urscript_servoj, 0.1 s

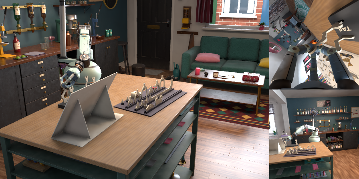R joints 143 69 59 -87 31 -1, -768 -392 142, -88 2 -47, 15 -94 -31, 1, tips 0 -11 146, 0 6 142, -8 2 146. Torso joints 307. Base. Camera -2054 -1568 683, 84 44 -32, 46 -89 0
servoj([2.4958, 1.2084, 1.0282, -1.5216, 0.5427, -0.0089])
rq_move(253)
set_thumb([0.000, -0.011, 0.146])
set_index([0.000, 0.006, 0.142])
set_middle([-0.008, 0.002, 0.146])
set_torso([0.307])
set_base([0.000, 0.000, 0.0000])

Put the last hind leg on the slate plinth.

servoj([2.4959, 1.2121, 1.0288, -1.5286, 0.5420, -0.0006])
rq_move(208)
set_thumb([0.001, 0.013, 0.131])
set_index([-0.020, -0.012, 0.122])
set_middle([0.024, -0.014, 0.117])
